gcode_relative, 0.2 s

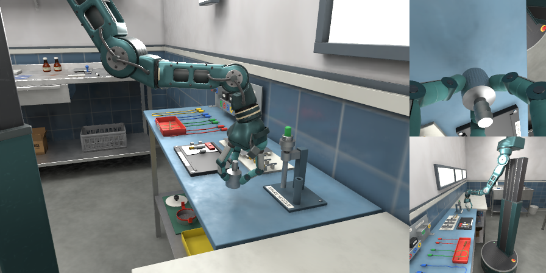R 287 -371 66, -4 27 -96, -16 95 27, 31, tips 0 -25 151, 20 12 151, -20 12 151. Base. Camera -304 -742 406, 74 59 -32, 62 -79 0

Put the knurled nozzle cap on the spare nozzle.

G91 G1 X4.2 Y-3.4 Z42.8 A-0.2 B0.0 C0.5 S16.3
M100 (thumb) 0.0 5.0 -4.0
M100 (index) -5.5 -4.3 -5.3
M100 (middle) 6.4 -3.2 -6.3
